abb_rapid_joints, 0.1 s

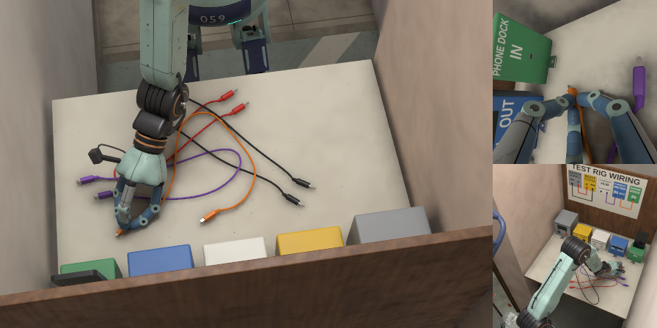R joints 18 37 114 -161 29 -6, 562 -246 16, 65 -41 -64, -55 33 -77, 6, tips 0 -9 147, 11 5 147, -10 5 147. Torso joints 266. Base. Camera 1126 -98 1328, -44 6 -90, 16 99 -1
MoveAbsJ [18.3,37.3,113.8,-161.2,29.1,-6.1], vmax, fine, tool0;
g_MoveTo 5.6;
Set_thumb [0.0,-9.0,147.0];
Set_index [10.9,5.1,146.7];
Set_middle [-10.5,4.7,146.6];
Set_torso [266.0];
Set_base [0.0,0.0,0.0];

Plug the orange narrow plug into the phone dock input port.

MoveAbsJ [18.3,37.2,113.7,-161.1,28.9,-6.2], vmax, fine, tool0;
g_MoveTo 0.0;
Set_thumb [0.0,-3.2,143.5];
Set_index [1.4,1.1,142.8];
Set_middle [-2.1,0.8,142.7];
Set_base [0.1,0.0,0.0];
